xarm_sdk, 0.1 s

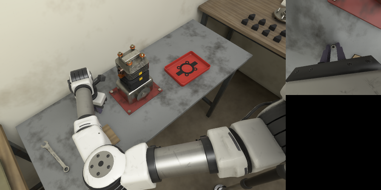R 765 211 733, 1 0 -100, -82 -57 -1, 20. Base. Camera 305 287 1458, 45 -32 -84, -63 -77 -4
arm.set_servo_cartesian([764.5, 210.9, 733.3, -179.5, -0.2, -55.4])
arm.set_gripper_position(152)
base.move(0.0, 0.0, 0.0)

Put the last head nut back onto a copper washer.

arm.set_servo_cartesian([764.3, 211.0, 733.2, -179.5, -0.2, -55.5])
arm.set_gripper_position(1)
base.move(-0.1, 0.2, 0.0)
